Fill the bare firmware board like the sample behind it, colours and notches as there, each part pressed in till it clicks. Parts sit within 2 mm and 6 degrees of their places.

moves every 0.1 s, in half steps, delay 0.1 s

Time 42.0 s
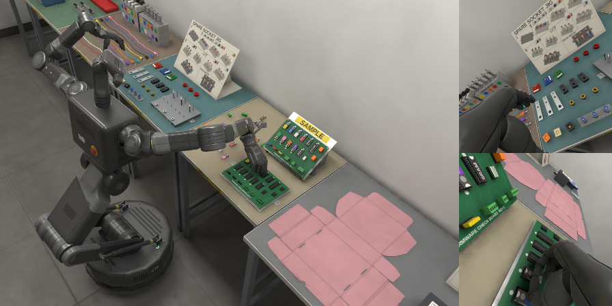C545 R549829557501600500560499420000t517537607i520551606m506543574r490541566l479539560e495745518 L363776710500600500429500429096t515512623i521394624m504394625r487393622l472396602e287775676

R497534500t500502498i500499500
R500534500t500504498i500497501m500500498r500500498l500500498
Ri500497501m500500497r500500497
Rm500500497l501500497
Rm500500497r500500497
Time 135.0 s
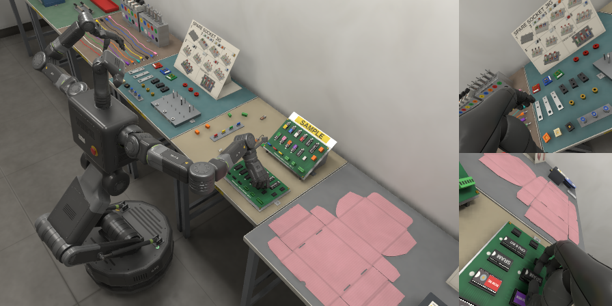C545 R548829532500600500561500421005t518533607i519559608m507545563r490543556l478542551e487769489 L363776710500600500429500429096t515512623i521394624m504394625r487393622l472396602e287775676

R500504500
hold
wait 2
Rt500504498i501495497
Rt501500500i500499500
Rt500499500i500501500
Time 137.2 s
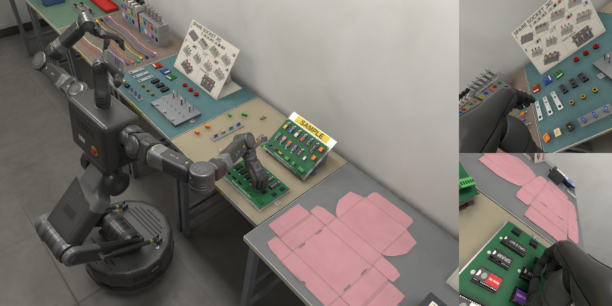C545 R548828533500600500561500421000t518536607i519554608m506544574r490540566l479539560e487768489 L363776710500600500429500429096t515512623i521394624m504394625r487393622l472396602e287775676

R498524501t500503500i500498500
R498534501t500503501
R497538500t500503501
hold
R499534498t500502501
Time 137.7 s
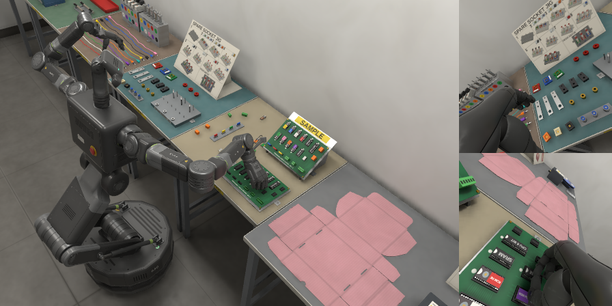C545 R548830533503600500561498421000t517540605i519552606m506544574r490540566l479539560e488767490 L362776710501600500429500429096t515512623i521394624m504394625r487393622l472396602e287775676

Rt500502501
Ri499502502
R499530498t501494502i499507503
R499512498t500490502i498511503
R499490498499498506500t501488503i498511504
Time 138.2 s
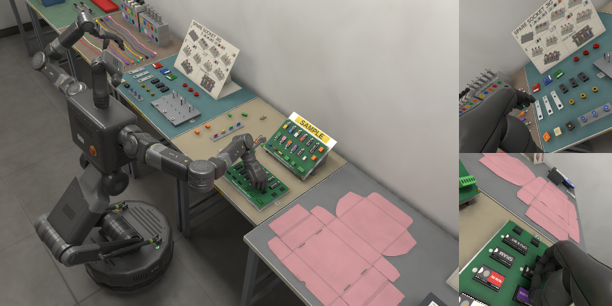C545 R547830534502600500561499421000t518539604i519554604m506544575r490540566l479539560e488768490 L363776710500600500429500429096t515512623i521394624m504394625r487393622l472396602e287775677

R497474503501494504500t500488503i497512505
R489466514500486503500t500498501i499507503
R473474537500466500500t500502500i500499500
R459486557500448500500t500498500i500502499
R450496572500436500500t500496499
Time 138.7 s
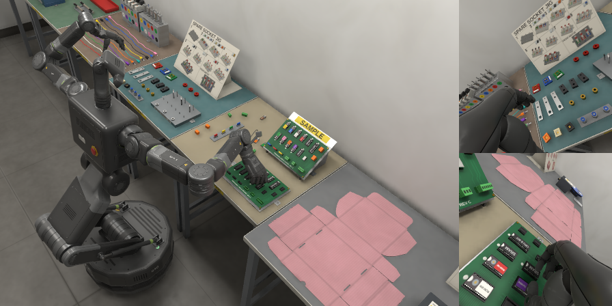C545 R543825540500600500577500436009t518531607i518565609m506544575r490540566l479539560e486772486 L363776710500600500429500429096t515512623i521394624m504394625r487393622l472396602e287775676

R448498578500430500500
R446500580500430500500
R445500581500428500500
R445500578500430500500
R446500580501428502500
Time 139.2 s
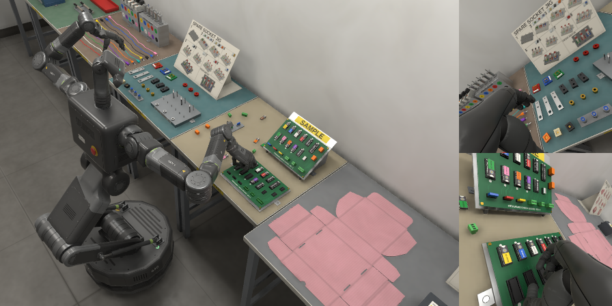C545 R530825558500600499599500487014t518527606i517568608m506544575r490540566l479539560e484776485 L363776710500600500429500429096t515512623i521394624m504394625r487393622l472396602e287775676

R446500580501428502500
R446498580501428502500
R446500580501428502500e513470516
R448500576500432500500
R453502566501440502500
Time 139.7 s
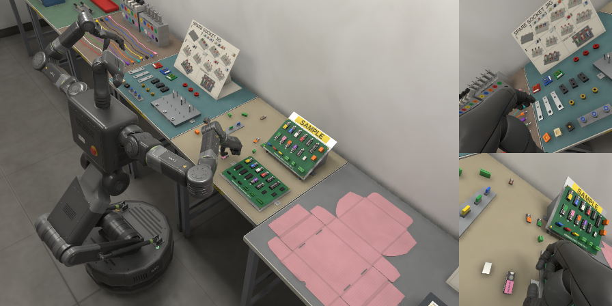C545 R514825579500600499585500553014t518527606i517568608m506544575r490540566l479539560e486769488 L363776710500600500429500429096t515512623i521394624m504394625r487393622l472396602e287775676

R461502557503450500500
R476510540503466500500
R485514525501478502500
R493510511
R500504503501496502500
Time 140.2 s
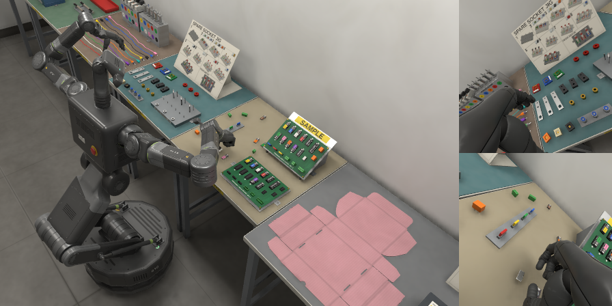C545 R508827589500600500566500575014t518527606i517568608m506544575r490540566l479539560e489762493 L363776710500600500429500429096t515512623i521394624m504394625r487393622l472396602e287775676

hold
hold
R500500500
R497506505
R492518512
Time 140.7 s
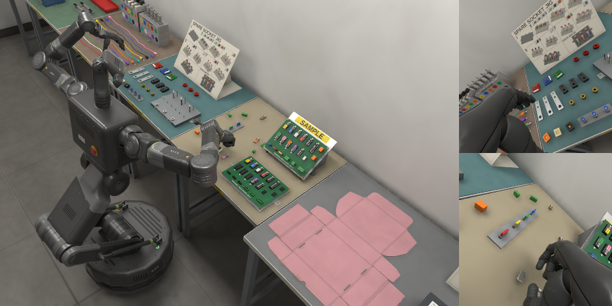C545 R508827589500600500566500575014t518527606i517568608m506544575r490540566l479539560e489763493 L363776710500600500429500429096t515512623i521394624m504394625r487393622l472396602e287775676

R490528516
R492532512
R495528507
R500518503
R500508500
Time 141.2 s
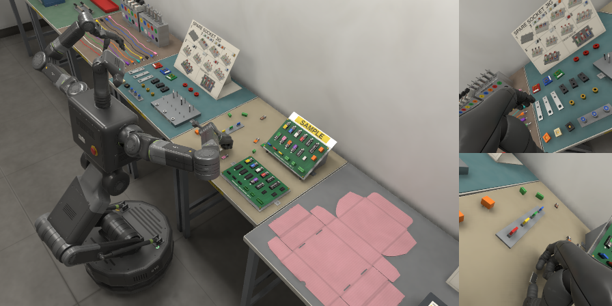C545 R506834592500600500566500575014t518527606i517568608m506544575r490540566l479539560e491760498 L363776710500600500429500429096t515512623i521394624m504394625r487393622l472396602e287775676

hold
hold
hold
Rt500505500i501494499
hold
hold
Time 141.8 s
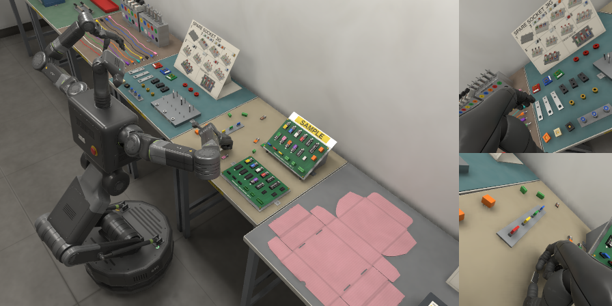C545 R506835592500600500566500575011t518529606i518565608m506544575r490540566l479539560e492760498 L363776710500600500429500429096t515512623i521394624m504394625r487393622l472396602e287775676

Ri500495500
Rt500497500i499500500
Rt500500499i500497499m500500499l500500499
Rt500504498i501495497m500500497r500500497l500500497
Rt500507498i501493497l501500497
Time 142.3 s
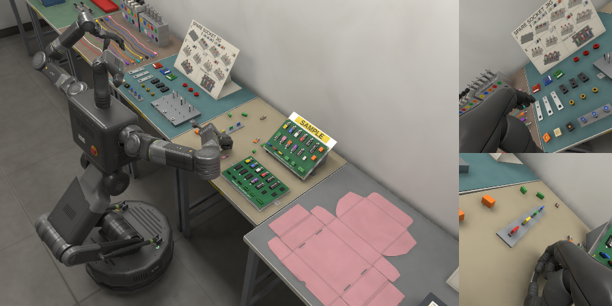C545 R506834592500600500566500575008t518530606i518561607m506544574r490540566l479539559e492760498 L363776710500600500429500429096t515512623i521394624m504394625r487393622l472396602e287775676

Ri501492497m500500497r500500497
Rt501508497m500500497r500500497l501501498
Rt501509496i502490496m500500497l500500498
Rm500500497r500500497l500500498
Rm500500497r500501497l500500498
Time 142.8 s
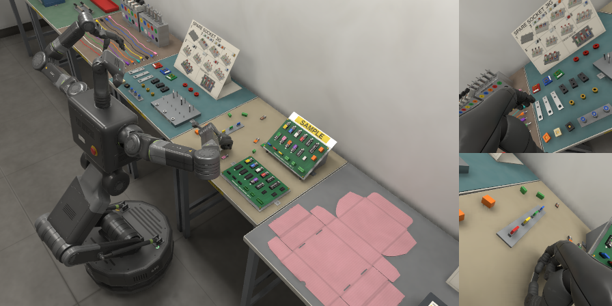C545 R506834592500600500566500575007t518530607i518561608m506544569r490540561l479540555e492760498 L363776710500600500429500429096t515512623i521394624m504394625r487393622l472396602e287775676

hold
Rm501500497r500501498l500501498
hold
R501496502m500500497r500501498l500501498
R502486499
R505466496
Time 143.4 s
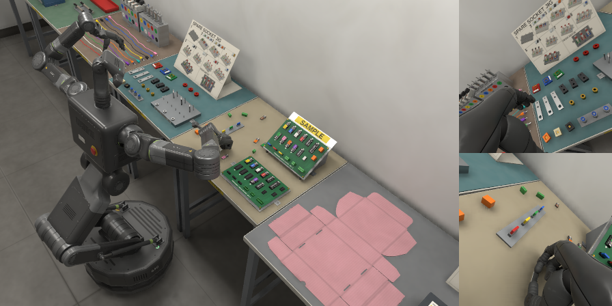C545 R506834592500600500566500575007t518531607i518561608m507544564r490541558l478541552e492760498 L363776710500600500429500429096t515512623i521394624m504394625r487393622l472396602e287775676

R508452488500502500500m500501499r500501499l500501499
R527448463499504498500
R547456434499506498500
R562474414500506500500
R567492405501506502500e449672446
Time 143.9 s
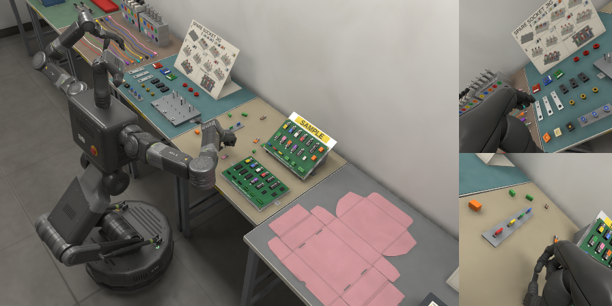C545 R512823583501600500568500573008t518531607i518561608m506545563r490542556l478542551e484777484 L363776711500600500429500429096t515512623i521394624m504394625r487393622l472396602e287775676

R570502402498506501500e449642469
R572504398497506500500e452602482
R572500398497506500500
R570502396497508500500
R572500398497508500500
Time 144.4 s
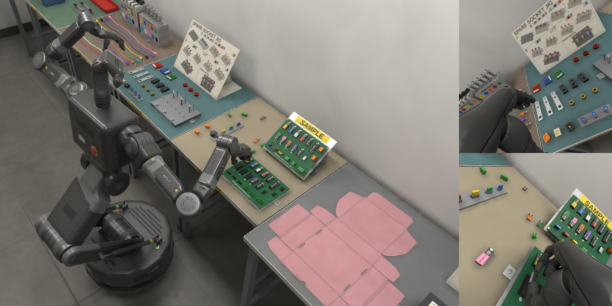C545 R528823561500600501571500570008t518531607i518561608m506545563r490542556l478542551e474801480 L363776710500600500429500429096t515512623i521394624m504394625r487393622l472396602e287775676

R571500401499508498500
R571498401499508498500
R568500406497508500500
R560502418497506500500
R547508434499504498500e502490496
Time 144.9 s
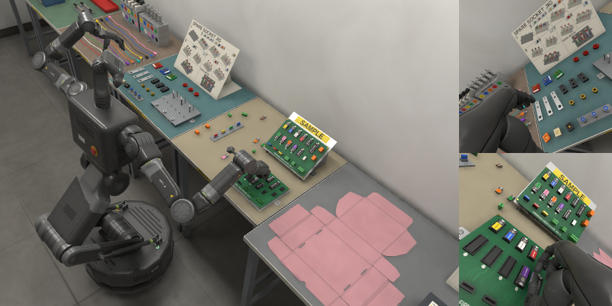C545 R546823535500600500576500565008t518531607i518561609m506545563r490542556l478542551e471807479 L363776710500600500429500429096t515512623i521394624m504394625r487393622l472396602e287775676

R533516455499504498500
R518520475
R508514491
hold
hold
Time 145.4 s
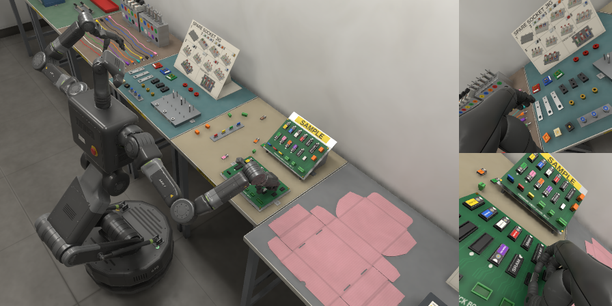C545 R554827524500600500577500564008t518531607i518561609m506545563r490542556l478542551e471806479 L363776710500600500429500429096t515512623i521394624m504394625r487393622l472396602e287775676

hold
R500502503
R500506503
R500508503
R500508503
R500506503
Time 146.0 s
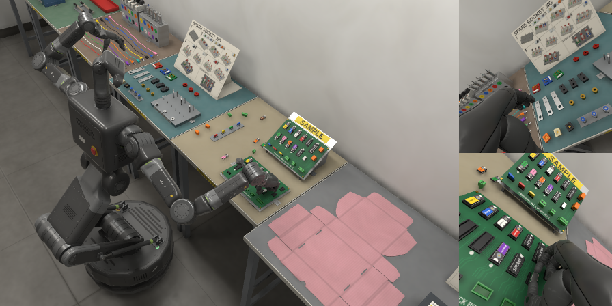C545 R554828525500600500577500563008t518531607i518561609m506545563r490542556l478542551e471807479 L363776710500600500429500429096t515512623i521394624m504394625r487393622l472396602e287775676

R501506502
hold
hold
Rt500507496i501493496r500501500
Rt500502499i500497499
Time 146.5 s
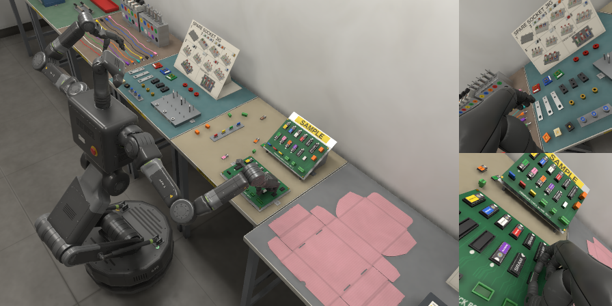C545 R554829525500600500577500563008t518531607i518561608m506545563r490542556l478542551e471807479 L363776710500600500429500429096t515512623i521394624m504394625r487393622l472396602e287775676

Rt500499500i500501500r500499500
Rt500498500r500499500
Rt500497500i500502500
Rt500497500i500503500
Rt500499500i500504500m500500501r500500501l500500501
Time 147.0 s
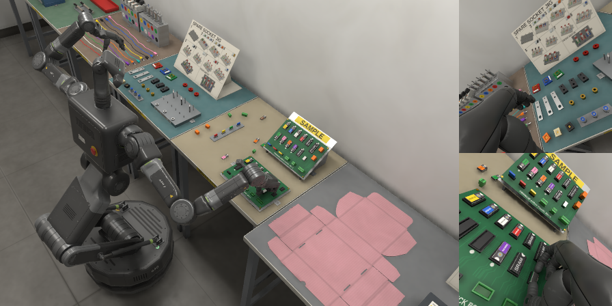C545 R554829525500600500577500563010t518529607i518562608m506545563r490542556l478542551e470807479 L363776710500600500429500429096t515512623i521394624m504394625r487393622l472396602e287775676

Rm500499505r500499502l501498504
R498496501i499501500m500499506r500499506l500499503
R498490501i499500499m500500506r500499505l500499504
R500486500t500503499i500496499m500500508r500500508l501499506
R500488500t499506499i500494499
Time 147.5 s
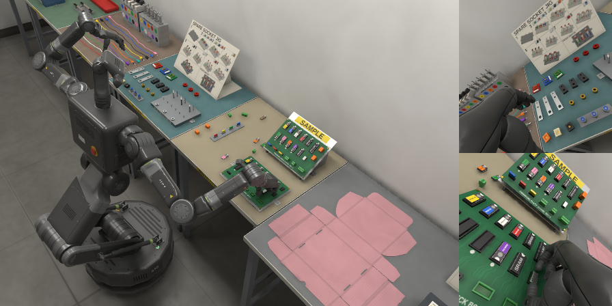C545 R554829525500600500577500563012t518528607i518566608m506544568r490540561l478541554e470807479 L363776710500600500429500429096t515512623i521394624m504394625r487393622l472396602e287775676

R502494499
R500498497i501495500m500500501
R500500497t500501500i500495500
R497500497t500501500
R499502498t500502500i500495500
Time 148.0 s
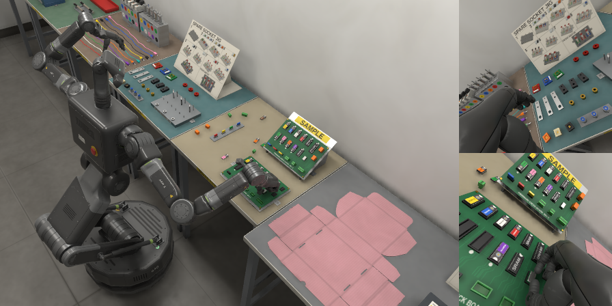C545 R554827524500600500577500564003t517534606i518558608m506544574r490541566l479539559e471807479 L363776710500600500429500429096t515512623i521394624m504394625r487393622l472396602e287775676

R499502498t500503500i500495500
R500506500t500503500
R500514500t500503500i500496500
R501524502t500503500i500498500
R500530500t500504500
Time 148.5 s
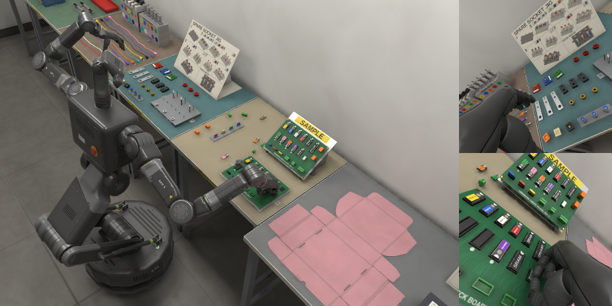C545 R554829524501600500577499563000t517537606i519552607m506544574r490541566l479539560e470808479 L363776710500600500429500429096t515512623i521394624m504394625r487393622l472396602e287775676

R499536498500500503500
R499538498
Rt501503501
hold
hold
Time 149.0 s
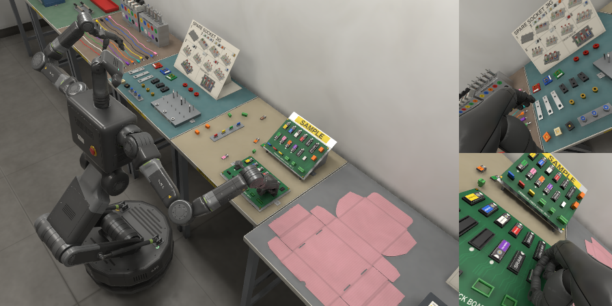C545 R554829524502600501577498563000t517539605i519552606m506544574r490541566l479539560e470808479 L362776710500600500429500429096t515512623i521394624m504394625r487393622l472396602e287775677

R499512498t501493501i499511502
R497492500t501491501i498513502
R493478508t501490502i498514503
R482468522t500495501
R459474551t500501500i500499500
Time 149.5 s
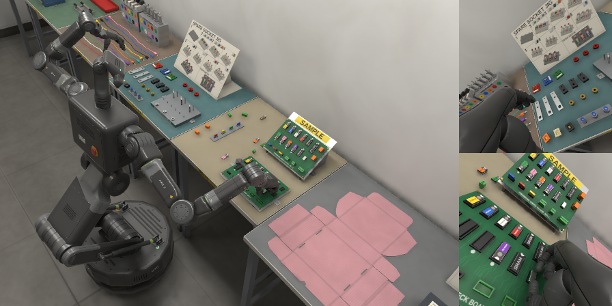C545 R552826525500600500577500563009t518530607i517566609m506544574r490541566l479539560e470807479 L363775710500600500429500429096t515512623i521394624m504394625r487393622l472396602e287775677

R439486578t500498500i500501499
R428496595i500500499e492504496
R423500601e497496497
R420498604
R420498604
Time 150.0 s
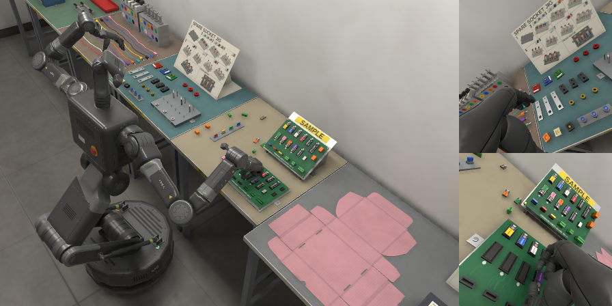C545 R536825545500600500577500563011t518529607i518566608m506544574r490541566l479539560e469808478 L363775710500600500429500429096t515512623i521394624m504394625r487393622l472396602e287775676

R418498605
R421498606501502502500
R424498603
R427498598e559368519
R431498590502500499500e559322535
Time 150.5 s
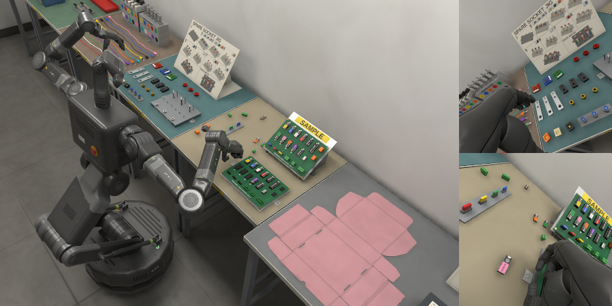C545 R513824574500600499578500563011t518529607i518566608m506544574r490541566l479539560e481789482 L363776710500600500429500429096t515512623i521394624m504394625r487393622l472396602e287775676

R437498582e553310562
R437500582e547336590
R429500594503500503500e546360627
R423500601e541386649
R421498606e533416661
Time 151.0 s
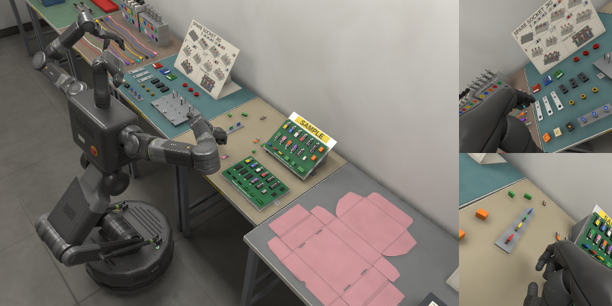C545 R498824593501600499578500562011t518529607i518566608m506544574r490541566l479539560e491754500 L363776710500600500429500429096t515512623i521394624m504394625r487393622l472396602e287775676

R424500600e522448654
R431500587e510466636
R444500571e501480612
R462502549e504502574
R477504529e510518541
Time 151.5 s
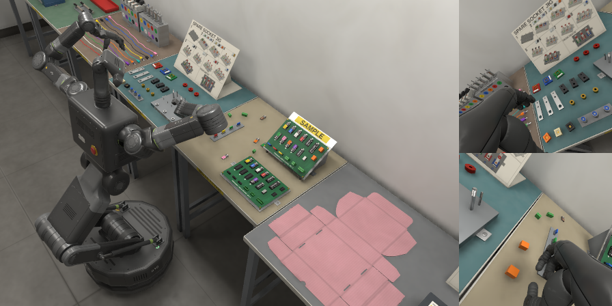C545 R479825617500600499578500562011t518529607i518566608m506544574r490541566l479539560e496740540 L363776711500600500429500429096t515512623i521394624m504394625r487393622l472396602e287775676

R490504510
hold
hold
hold
hold
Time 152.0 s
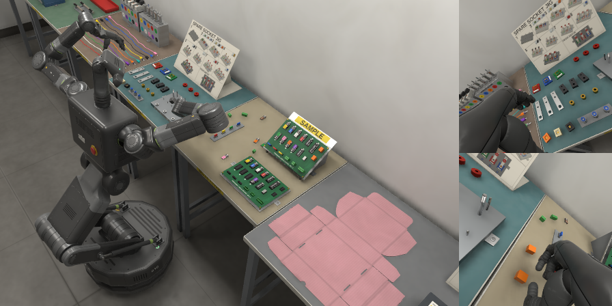C545 R478826618500600500578500562011t518529607i518566608m506544574r490541566l479539560e496742542 L363776711500600500429500429096t515512623i521394624m504394625r487393622l472396602e287775676

hold
R502498496
R503498495
hold
hold
hold
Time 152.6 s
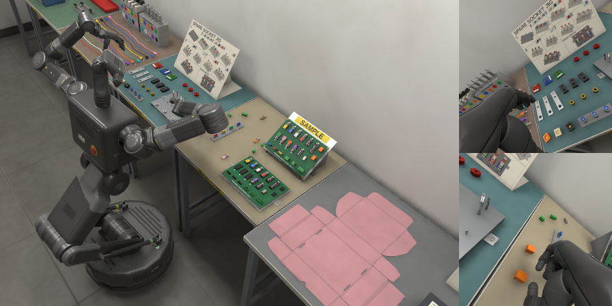C545 R478825618500600500578500562011t518529607i518566608m506544574r490541566l479539560e497742542 L363776711500600500429500429096t515512623i521394624m504394625r487393622l472396602e286775676

R496512508
R491526515
R491536515
R495532509
R500524503
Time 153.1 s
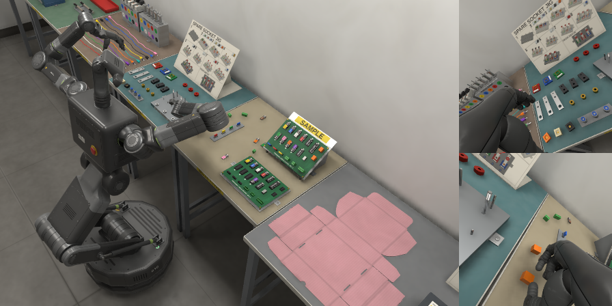C545 R476831621500600500578500562011t518529607i518566608m506544574r490541566l479539560e497745548 L363776711500600500429500429096t515512623i521394624m504394625r487393622l472396602e286775676

R502512499
R500504497
hold
hold
Rt500503500i500497500
Rt500505500i501495500
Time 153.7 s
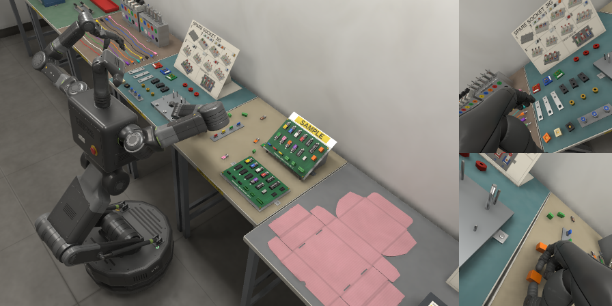C545 R476833621500600500578500562011t518529607i518565608m506544574r490541566l479539560e497746549 L363776711500600500429500429096t515512623i521394624m504394625r487393622l472396602e286775676

hold
Ri501495500
Rt500499500i500499500
Rt500500498i500497498m500500499r500500499l500500499
Rt501504497i501495497m500500497r500500497l500500497
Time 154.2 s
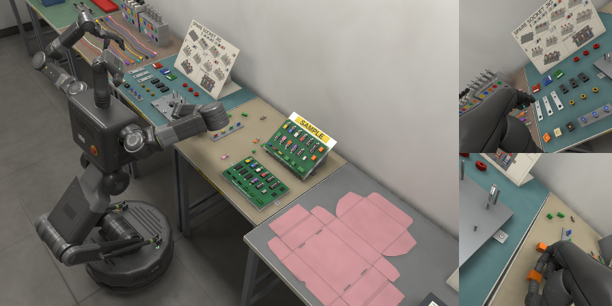C545 R476833621500600500578500562005t518532607i518561608m506544574r490541566l479539560e497746549 L363776711500600500429500429096t515512623i521394624m504394625r487393622l472396602e286775676

Rt501507496i501493496
Rm500500497r499500497
Rt500508497i501492497m500500497r499500497l501501498
Rm500500497l501501498
Rm500500497r500500497l501501498
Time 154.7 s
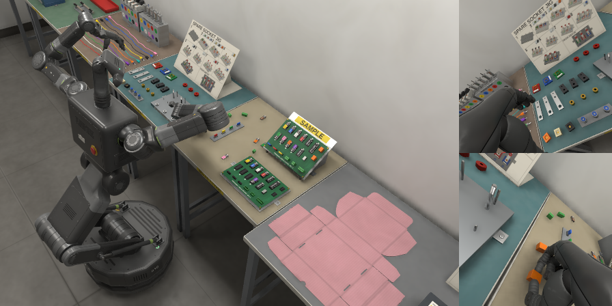C545 R476833621500600500578500562004t518533606i518560607m506544570r490541563l479540556e497746549 L363776711500600500429500429096t515512623i521394624m504394625r487393622l472396602e286775676

Rm500500497l500500498
Rm500500497r500501497l500500498
R502496499
R502490499m500500497r500501497l500501498
R502474496500502500500
